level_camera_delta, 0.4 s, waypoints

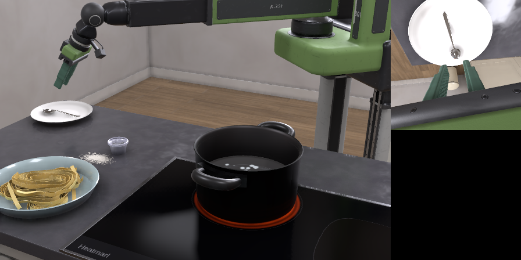R -430 509 1594, -49 86 14, -27 0 -96, 30. Camera 624, 0 39 92, 100 0 0

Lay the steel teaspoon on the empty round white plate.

R500485500499500498500
